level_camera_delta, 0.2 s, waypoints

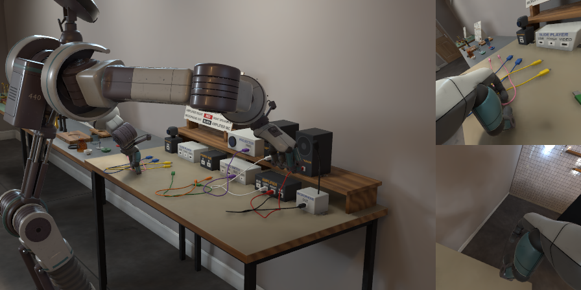R 227 534 1672, 21 97 15, 58 0 -81, 20, tips 24 30 133, 25 86 135, 9 54 93. L -365 772 2392, 20 98 4, 25 -1 -97, 9, tips 24 -37 133, 26 -79 135, 9 -54 92. Base. Camera 1571, 0 26 97, 100 0 0

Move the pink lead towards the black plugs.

R500500500500500500499t500500500i500500500m500500499 L500501500500500500497t500497498i500504498m500500499 B500500500
